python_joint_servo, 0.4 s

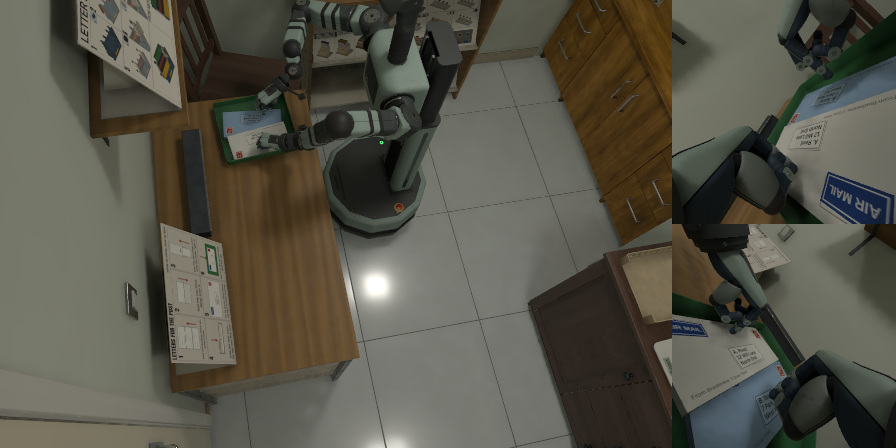R joints 71 39 108 119 52 50 -64, 523 -41 876, 31 14 -94, 85 39 34, 0, tips 17 36 68, 15 37 103, 5 37 63, -9 34 56. L joints 127 14 16 117 -11 37 -40, 542 89 847, 31 -14 -94, -85 41 -34, 0, tips 18 -37 67, 14 -40 105, 5 -37 62, -8 -33 56. Torso joints 655. Base. Camera 597 1106 2589, -14 -35 -93, -98 20 7
right.servo_j([1.240, 0.682, 1.879, 2.077, 0.903, 0.873, -1.114])
right.gripper.move(0.000)
right.move_thumb(0.017, 0.036, 0.068)
right.move_index(0.015, 0.037, 0.103)
right.move_middle(0.005, 0.037, 0.063)
right.move_ring(-0.009, 0.034, 0.056)
left.servo_j([2.212, 0.250, 0.285, 2.041, -0.191, 0.654, -0.700])
left.gripper.move(0.000)
left.move_thumb(0.018, -0.037, 0.067)
left.move_index(0.014, -0.040, 0.105)
left.move_middle(0.005, -0.037, 0.062)
left.move_ring(-0.008, -0.033, 0.056)
torso.move(0.655)
base.move(0.000, 0.000, 0.000)

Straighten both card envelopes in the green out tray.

right.servo_j([1.157, 0.691, 1.800, 2.033, 0.652, 0.904, -1.320])
right.move_thumb(0.018, 0.037, 0.068)
right.move_index(0.015, 0.038, 0.104)
right.move_middle(0.005, 0.036, 0.063)
left.servo_j([2.189, 0.249, 0.281, 2.028, -0.205, 0.660, -0.713])
left.move_thumb(0.018, -0.038, 0.067)
left.move_index(0.014, -0.041, 0.105)
left.move_middle(0.005, -0.036, 0.063)
left.move_ring(-0.008, -0.033, 0.055)
torso.move(0.654)
